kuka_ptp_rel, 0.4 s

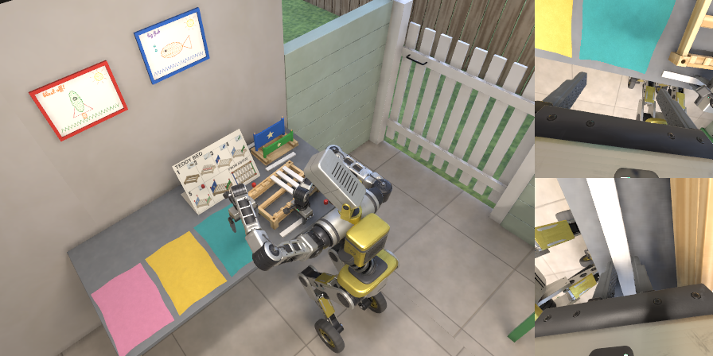R joints 95 1 -92 110 94 -87 18, 275 70 14, 0 0 -100, 100 0 0, 25. L joints 10 129 11 106 134 -98 19, 308 371 248, 0 0 -100, 0 -100 0, 110. Torso joints 240. Base. Camera -560 806 1606, 55 -37 -75, -62 -78 -7

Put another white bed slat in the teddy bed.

R: PTP_REL {A1 0.73, A2 0.05, A3 1.02, A4 -0.04, A5 1.04, A6 -0.75, A7 -0.06}
R: GRIP(19.3)
